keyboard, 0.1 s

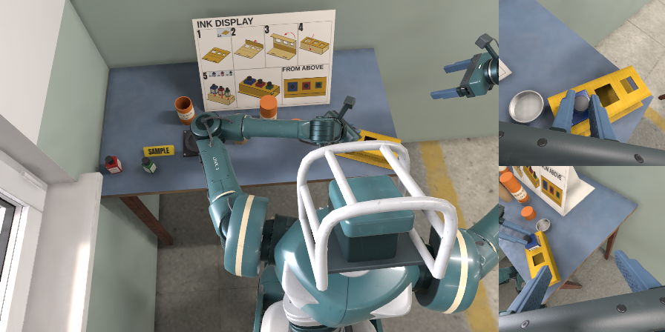R 491 870 655, -57 74 36, 53 -1 85, 90. L 267 1003 590, 56 71 43, 60 1 -80, 21. Base. Camera 1094, -4 90 43, 100 4 0

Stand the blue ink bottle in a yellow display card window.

L> f3 x11
